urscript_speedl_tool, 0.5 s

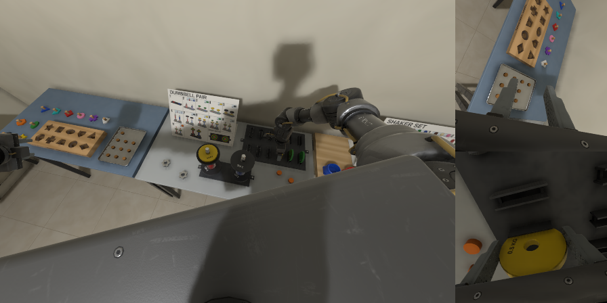R 315 815 432, 20 98 -5, 21 0 98, 90. L -708 467 264, -43 71 56, 6 -60 80, 40. Base. Head -14 62. Camera 860, 0 88 47, 100 0 0

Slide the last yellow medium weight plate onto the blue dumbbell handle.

speedl(in_tool([-0.018, -0.001, -0.090, 0.00, 0.04, 0.00]), a=5) # right
rq_move(69) # right
speedl(in_tool([0.000, 0.000, 0.000, 0.00, 0.00, 0.00]), a=5) # left
rq_move(162) # left
set_base([0.000, 0.000, 0.000])
set_head([0.00, 0.00])
